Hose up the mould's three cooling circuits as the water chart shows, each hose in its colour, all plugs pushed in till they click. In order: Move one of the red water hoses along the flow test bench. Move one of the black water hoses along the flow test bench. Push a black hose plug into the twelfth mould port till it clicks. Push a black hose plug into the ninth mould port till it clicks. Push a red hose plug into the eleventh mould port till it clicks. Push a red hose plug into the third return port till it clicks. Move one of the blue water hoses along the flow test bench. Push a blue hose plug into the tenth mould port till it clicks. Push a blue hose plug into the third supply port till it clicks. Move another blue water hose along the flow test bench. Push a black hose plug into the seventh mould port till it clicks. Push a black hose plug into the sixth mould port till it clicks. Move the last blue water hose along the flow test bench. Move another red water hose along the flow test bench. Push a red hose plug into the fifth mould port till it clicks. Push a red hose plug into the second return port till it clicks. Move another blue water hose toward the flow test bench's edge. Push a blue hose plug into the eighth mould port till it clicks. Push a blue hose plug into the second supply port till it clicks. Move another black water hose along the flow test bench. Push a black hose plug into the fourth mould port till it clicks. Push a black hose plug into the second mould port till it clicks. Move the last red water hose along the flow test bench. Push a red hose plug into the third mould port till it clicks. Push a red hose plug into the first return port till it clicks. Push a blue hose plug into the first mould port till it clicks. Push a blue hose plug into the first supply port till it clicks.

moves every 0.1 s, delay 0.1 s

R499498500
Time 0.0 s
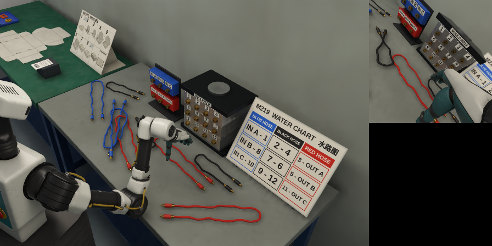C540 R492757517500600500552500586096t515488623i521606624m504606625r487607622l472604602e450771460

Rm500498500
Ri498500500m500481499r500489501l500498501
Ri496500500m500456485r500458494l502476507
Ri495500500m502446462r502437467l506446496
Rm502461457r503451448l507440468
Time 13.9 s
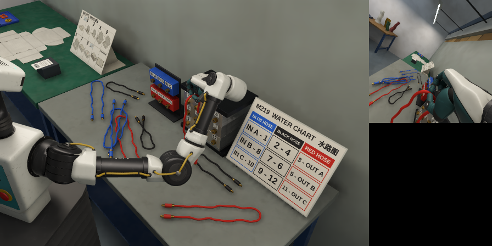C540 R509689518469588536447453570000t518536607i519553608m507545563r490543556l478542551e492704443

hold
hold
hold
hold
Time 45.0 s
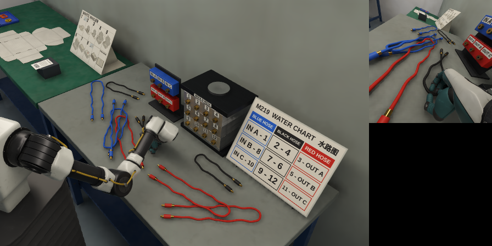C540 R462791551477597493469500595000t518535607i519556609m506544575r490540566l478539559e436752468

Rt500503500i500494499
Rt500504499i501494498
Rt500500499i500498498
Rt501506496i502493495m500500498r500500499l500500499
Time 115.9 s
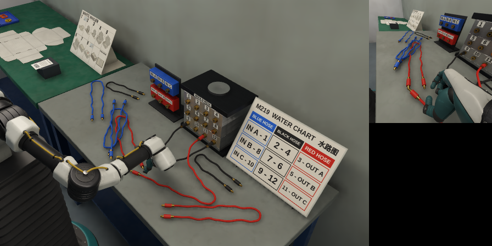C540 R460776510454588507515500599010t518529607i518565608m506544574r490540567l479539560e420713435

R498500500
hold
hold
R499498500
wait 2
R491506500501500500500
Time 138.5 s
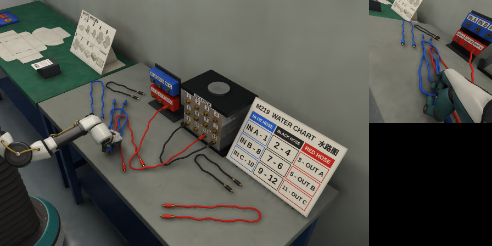C540 R412788553478597510539499592008t517531606i518562607m506543573r490540565l479539559e342740493

R499506499i499503501
Ri499503502m500500502
Ri499503502
Ri499503502m500500502
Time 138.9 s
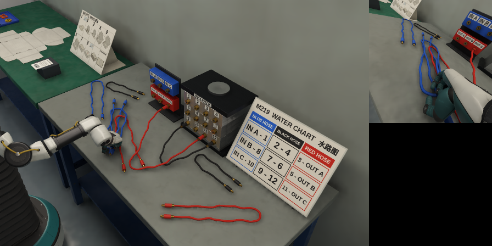C540 R412789553479597510540499592009t517530607i518563607m506543573r490540566l479539559e342740493

hold
Rt500505500i500497502m500500501
R498502499i500496501
R498501499i500496501
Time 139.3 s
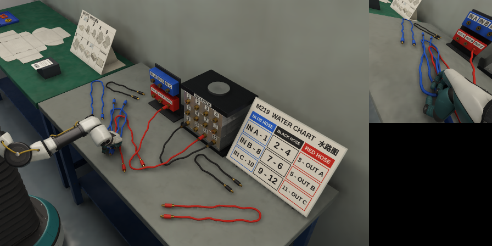C540 R412789553479597510540499592006t517532607i518562608m506543573r490540566l479539559e342740493

Rt500502500
Ri500500499
Rt500499500i500499500
Rt501501498i501495498m500501500r500500499
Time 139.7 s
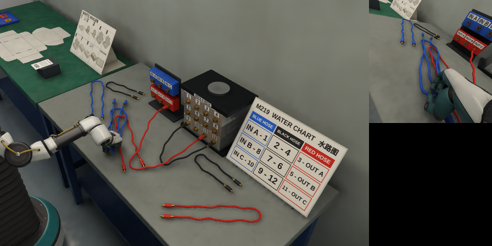C540 R412789553479597510540499592003t517535607i518562607m506543573r490540566l479539559e342740493

Rt500501500i500497501m500501501r500500499
R499499499t500503500i500501500r501500500
R498494499i500501500m500500502r500500501
R498486499
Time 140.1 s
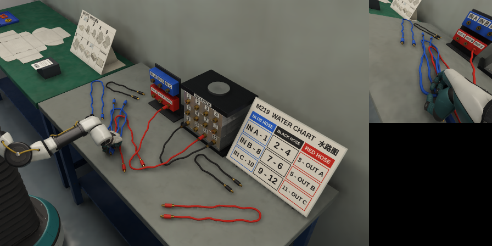C540 R412789553478597510540500592001t517536606i518562608m506544573r490540566l479539559e342740493

R499478499t500502500
R499473500
R498472500
R498476500t500501500
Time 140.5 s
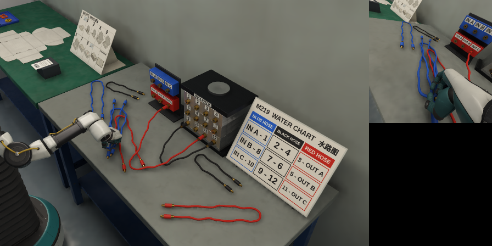C540 R412780553478597509540500592000t518538606i518562608m506543574r490540567l479539559e343736489

R499484500t500501500
R499491501t500498500i500499500
Rt501505496i501492496m500500498r500500498l500501499
Rt500501500i500497500m499500500r500500499l500501500
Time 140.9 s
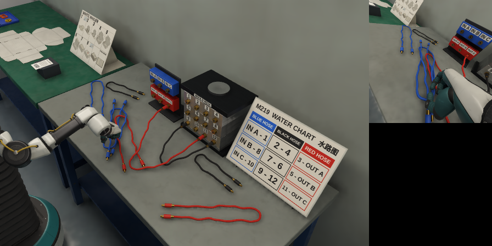C540 R412775553478597509540500592000t518538606i518561608m506543574r490540566l479539559e344734488

Rt500502501i500496501l500500501
Ri500498502m500500501r500500501
Rt500502501i501496501
Rt500502500i501495500
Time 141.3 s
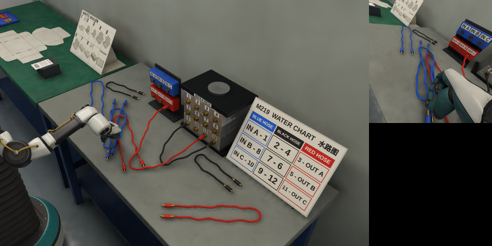C540 R412775553478597509540500592000t518541607i519556608m506543574r490540566l478539560e344734488

R499494500t500487500i499511500
R498485500500503500500t499485500i498514499
R498481499500507499500t499487501
R498485497500511499500t500495500
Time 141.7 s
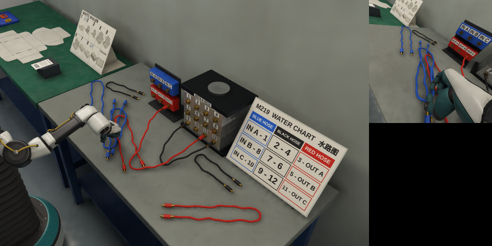C540 R412772553478597510543500590010t517529607i518566608m506543574r490540566l478539560e344732485

R498492496500513500500
R497497497500514500500
R497501498501513500500
R497506499501511500500
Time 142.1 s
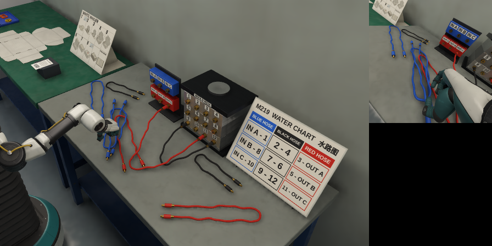C540 R411769551481597514559500581014t517527607i517568608m506543574r490540566l478539560e342728477

R498510499500509500500
R498512500500506500500
R499510500500504500500
R499506500
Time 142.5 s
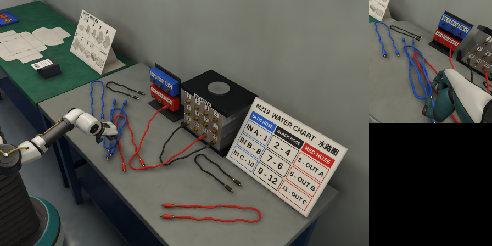C540 R411774551482597517568500574014t517527607i517568608m506543574r490540566l478539560e340730476

R499502501
hold
hold
R499498500
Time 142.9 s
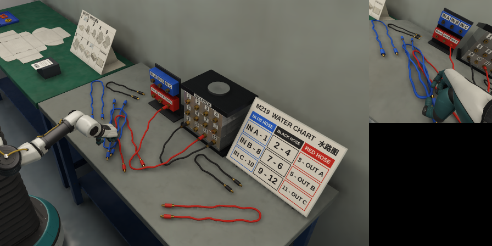C540 R411775551482597517568500573014t517527607i517568608m506543574r490540566l478539560e339731476

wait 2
R495512504t500503499i500497500
R493525508t500504499i500497499m500500499r500500499l501500499
R493531508t500502500i500497500m500501500r500500499l501500500
R495527506t500503499i500497499m500500499l500500499
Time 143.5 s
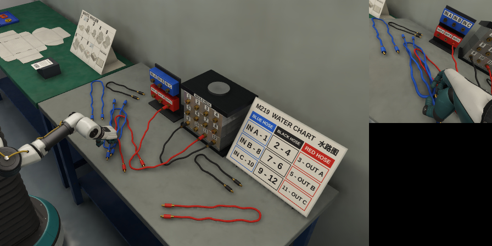C540 R410782553482597517568500573010t517530606i517566607m506543574r490540566l479539560e336738480

R497521503t500499500i500500501m500500501r500500501l500500501
R498514501t500502499i500497499m500500499r500500499l500500499
R499507499t500499500i500501501m500500501r500500501l501500500
R498505499i499502502
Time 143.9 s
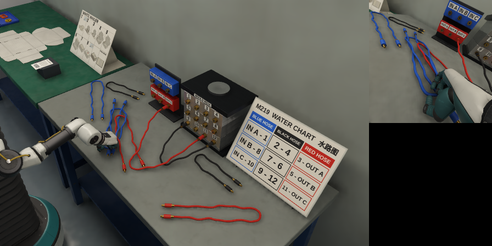C540 R409790554483597517568499573007t517531606i518563605m506543573r490540565l479539559e335742483

R498505499499501501500t500498501i499503503r500500501
Ri499503504
hold
Ri499504504
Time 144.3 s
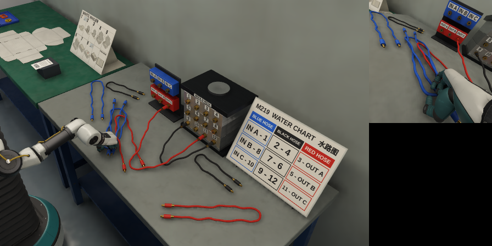C540 R409790554484597517569498573009t517529606i518563606m506543574r490540566l479539559e334742483

R498504499t500505500i500498503
R498503499i500497502
R498502499
R498502499t500502500i500501501
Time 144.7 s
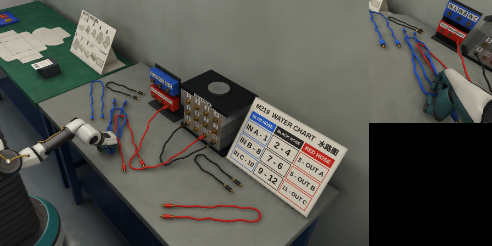C540 R409789554484597517569498573004t517533606i518561607m506543574r490540566l479539559e335742483

Rt500502500
Rt500502500
Rt500500499i500498500r500500499
Rt501505496i501492497m500500497r500500498l500500498
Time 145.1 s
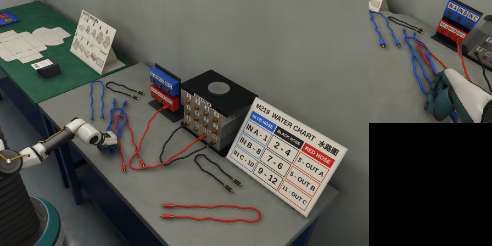C540 R409789554483597517569499573002t517536606i518562607m506543574r490540566l479539559e335742483

R498501499t500502500i500496501m499500500r500501500l499500500
R498495499i499503502m500500501r500500501l500500501
R498488499t500500502l500500501
R498480499t500501501
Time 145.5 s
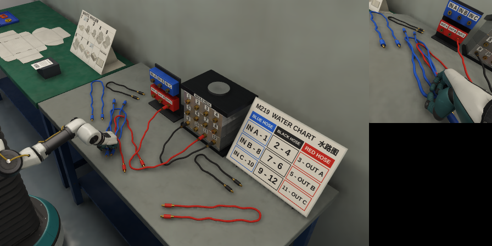C540 R409788554483597517569500573000t518538606i518560607m506543574r490540566l479539560e335741482

R499474500t500502500
R499472501t500504500
R499475501
R499482501t500503500
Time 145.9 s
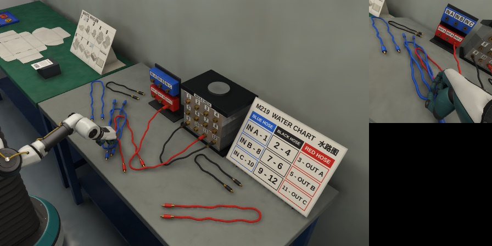C540 R409779554483597517569500572000t518541606i518563608m506543575r490540566l479539560e338734478

R499490500t500500499i500497499
R499495501t501507495i502490496m500500497r500500498l500500498
R499497501t500501500i501495500m499500500r499500500l501500500
Ri500497501m500500501r500500501l500500501
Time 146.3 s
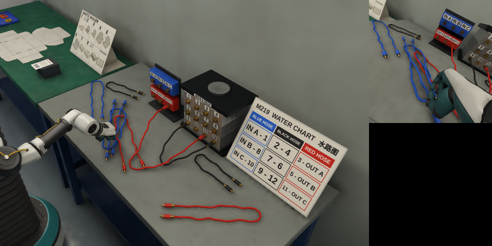C540 R409775554482597517569500572000t518545604i519557606m506543573r490540565l479539559e339733477

R499498500i500497502r500500501l500500501
Ri500495501
Ri501495499
R499497501i500499498
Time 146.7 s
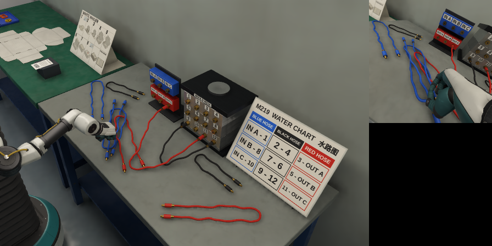C540 R409775554482597517569500572000t518542607i519554609m506543574r490540566l478539560e339733477

R498488501500502500500t500496500i500504498
R498481500500506500500t500489500i499509499
R498483499500511500500t499485501i498512500
R496491500500514500500t500488500
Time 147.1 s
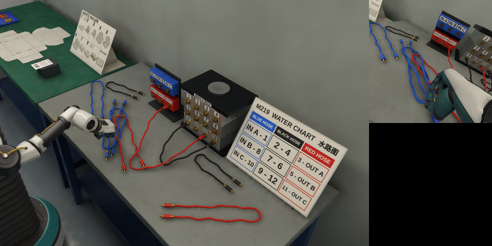C540 R409770554484597518575500566006t517533607i518563607m506543575r490540566l478539560e339728474

R496496501500516500500
R496499501500516500500i500501500
R497505500500515500500t500499500
R497509500500512500500
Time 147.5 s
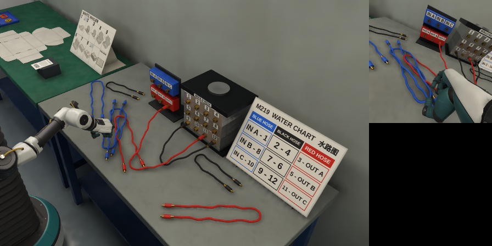C540 R408770554488597521588500548014t518526607i517567608m506543575r490540566l478539560e337731472

R498512500500508500500
R498511501499505500500
R499508501499503500500
R499504501
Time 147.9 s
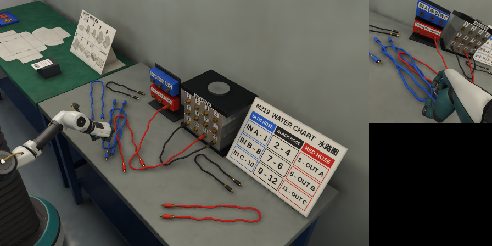C540 R408775554490597522592500540014t518526607i517567608m506543575r490540566l478539560e333737475

hold
hold
hold
R495512505t500501500
R491524509t500504499i501496499m500500499r500500499l500500499
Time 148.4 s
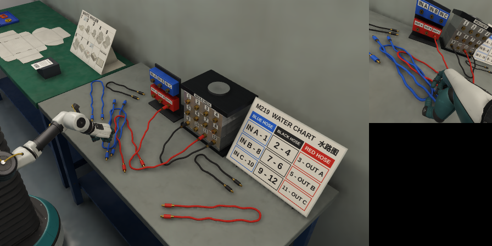C540 R408776554490597522592500540014t518526607i517567608m506543575r490540566l478539560e332740477

R491530509501501499500t500503500i500497500l501500500
R494527506t500504499i500496499l501500499
R497522503500500500500t500501500i500500501l500500501
R498514501t500501499i501497499l500500499
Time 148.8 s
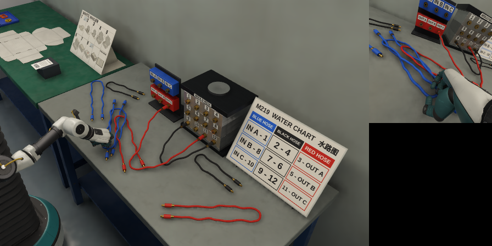C540 R405788557491597523592500539008t518530606i518564607m506543574r490540566l479539559e326750483

R499506501t500499501i500501501m500500501r500500501l500500501
hold
R498503500
Ri499502501
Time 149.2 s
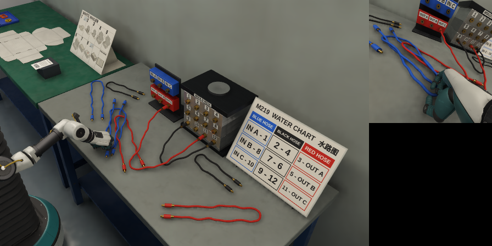C540 R405790557492597523592499539009t518530607i518563607m507543574r490540566l479539560e325750484

Rr500501500
Rt500505500i500496501
R499501500
R499500500i501496500
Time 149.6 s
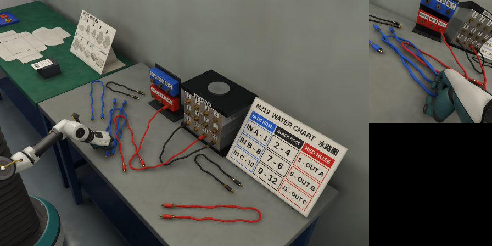C540 R405790557492597523592498539006t518532607i518563608m507543574r490540566l479539560e325750484

Rt500502500i501494500
hold
Rt500501500i500495500
R498501500t500502500i500494500
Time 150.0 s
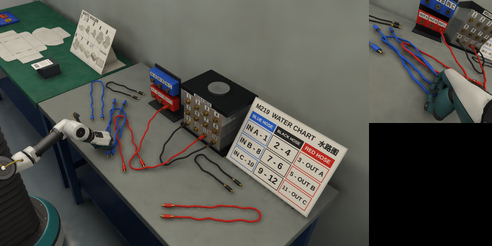C540 R405790557491597523592499539001t518535607i518559608m507543574r490541566l479539560e325750484

hold
R498499500t500503499i500500499
R498494500t500503499
R498486500t500503499
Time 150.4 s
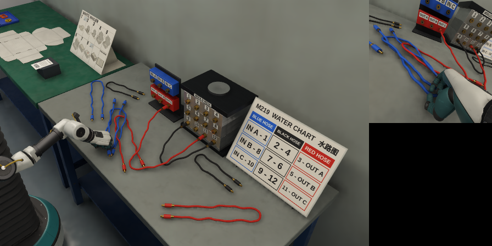C540 R405789557491597523592499540000t517537607i518557608m507543574r490541566l479539560e326750483

R499477500t500504500
R499473500t500504500
R499473500t500504500
R499476501t500504500
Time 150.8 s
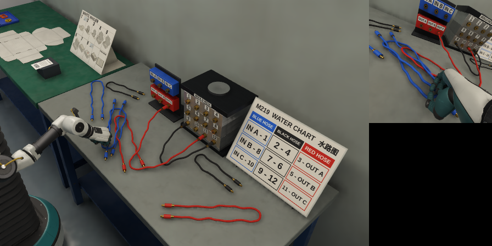C540 R405781557491597522592500539000t517541607i518557608m507543575r490541566l479539560e330744479

R499484501t500504500
R500491501t501502498i501496498m500500499r500500499l500500499
Rt502508494i502490495m500500497r500500497l500500498
Rt502511492i502487493l501500497
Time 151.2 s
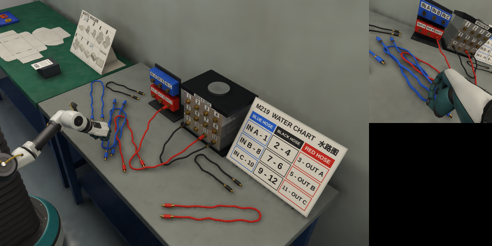C540 R405775557491597522592500539000t518544606i519556607m507543574r490541566l479539559e331741478

Rt501507496i501493497m500500497r500500497l501501497
Rt500501499i499498500m500500497r500500497l501501497
Rt500499499i498500500m500500497r500500497
Rm500500497r500500497l500500498
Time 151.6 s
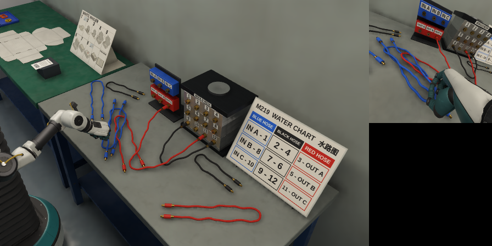C540 R405775557490597522592500539000t517544606i519555607m507543570r490541561l479540556e331741478

R499496500500501500500t500500499i500501499
R501489499500504500500t500494501i499505501m500500501r500500501l500500501
R503485498501509500500t500487501i499510501m500500505r500500504l500499503
R505488497501514500500t500485501i499512501m500500506l501498503
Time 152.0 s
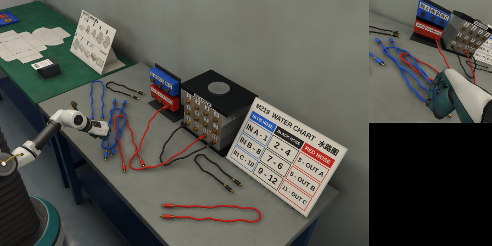C540 R405773556491597523593500536000t517540606i519558608m507543569r490540561l479540555e332740477

R505493497502517500500t500488501i499508500l500499503
R505496497502518500500t500494500r500500502l500500502
R505497496501519500500t500499500i499500500r500500502
R505498496501519500500r500500502l500501501
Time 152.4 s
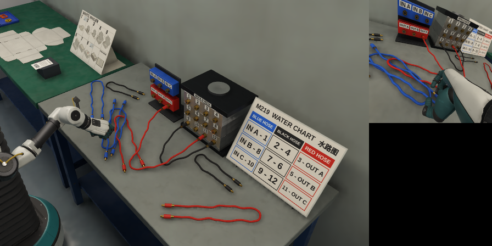C540 R408770555497596527599500512015t517526607i518568608m507543574r490540564l479538559e331744481

R505499497502519500500
R505500497502519500500
R505500497502519500500
R505500497501518500500
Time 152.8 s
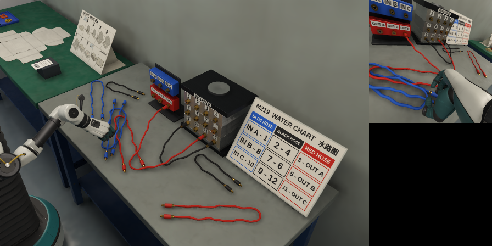C540 R411771553505595530599500483014t517527607i517568608m507543574r490540566l478539559e328751490

R504500497501518499500
R504501497501519499500
R504501497501519499500
R505500497501519499500
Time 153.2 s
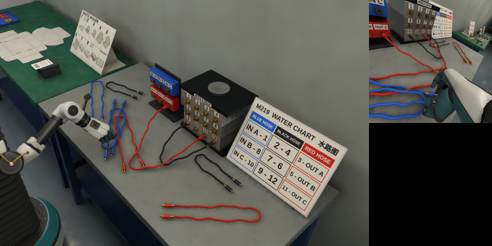C540 R414771552514595529591500458014t517527607i517567608m507543574r490540566l478539559e327756500

R505500497501519499500
R505501497501519499500
R505501497501519498500
R505501497501519498500
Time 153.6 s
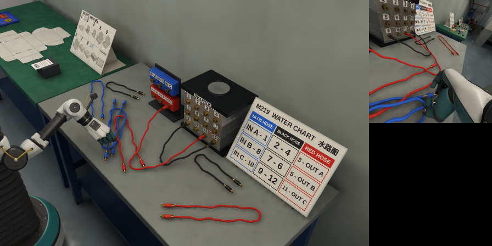C540 R416772550523594526575500434014t517527607i517567608m507543574r490540566l478539559e326759511

R505500497501519498500
R506500497501519498500
R506500497501519498500
R506501497501519498500
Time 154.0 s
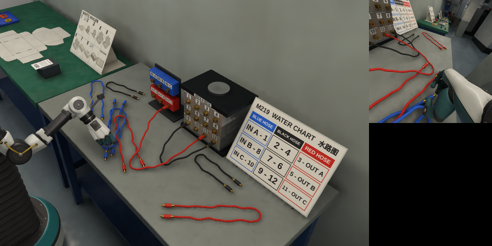C540 R420773548532593520555499416014t517527607i517567608m507543574r490540566l478539559e328758520

R506501496501519498500
R507501496501519498500
R508500496500519498500
R509500496500519498500
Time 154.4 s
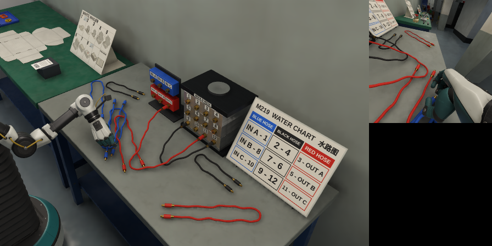C540 R423774546539591512529500404014t517527607i517567608m507543574r490540566l478539559e331755528

R509501495500518498500
R509502494500518498500
R511502493500517498500
R514502493500514499500
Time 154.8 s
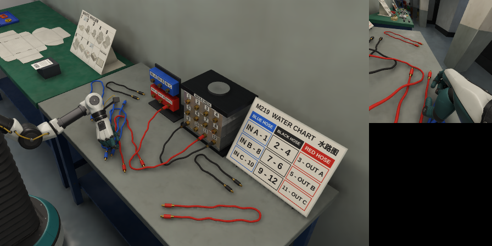C540 R428775544543590501503499400014t517527607i517567608m507543574r490540566l478539559e337749536

R513501493500510499500
R507499495
hold
R498498500500500500500
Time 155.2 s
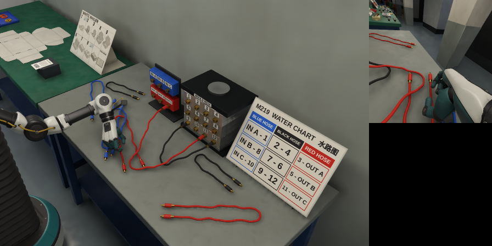C540 R433777541543590496491499400014t517527607i517567608m507543574r490540566l478539559e340745538

R498498500
hold
B501502501
B504508503
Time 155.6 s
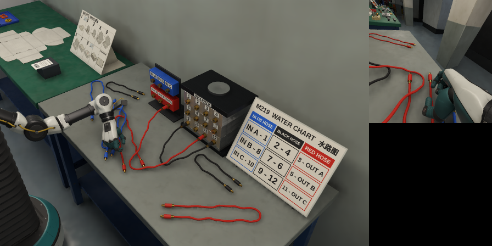C540 R433777541543590496491499400014t517527607i517567608m507543574r490540566l478539559e340745539

B510519507
B516531511
B521541515
B525549518
